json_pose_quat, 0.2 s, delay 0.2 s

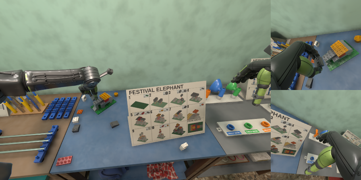R 452 -308 355, -1 0 -100, 100 1 -1, 96, tips 15 -12 123, 21 106 124, 4 106 125, -13 107 122, -28 104 102. L 531 334 151, -1 0 -100, -60 -80 0, 27, tips 15 -25 124, 24 -66 125, 7 -68 125, -10 -42 56, -22 -41 51. Base. Camera 106 14 599, 75 13 -65, 17 -99 0
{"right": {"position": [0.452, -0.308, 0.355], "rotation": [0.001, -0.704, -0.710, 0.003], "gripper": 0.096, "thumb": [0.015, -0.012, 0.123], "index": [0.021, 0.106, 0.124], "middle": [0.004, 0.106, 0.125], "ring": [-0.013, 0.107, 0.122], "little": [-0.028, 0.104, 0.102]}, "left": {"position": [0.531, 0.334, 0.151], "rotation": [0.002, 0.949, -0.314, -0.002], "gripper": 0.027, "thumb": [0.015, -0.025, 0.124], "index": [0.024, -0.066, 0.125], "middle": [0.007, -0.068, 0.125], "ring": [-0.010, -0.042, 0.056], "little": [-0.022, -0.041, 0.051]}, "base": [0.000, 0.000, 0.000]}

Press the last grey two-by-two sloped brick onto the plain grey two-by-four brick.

{"right": {"rotation": [0.002, -0.704, -0.710, 0.002]}, "left": {"position": [0.560, 0.356, 0.102], "rotation": [0.000, 0.959, -0.285, 0.001], "gripper": 0.012, "thumb": [0.016, -0.038, 0.121], "index": [0.023, -0.059, 0.124], "middle": [0.006, -0.062, 0.123], "little": [-0.021, -0.041, 0.051]}}
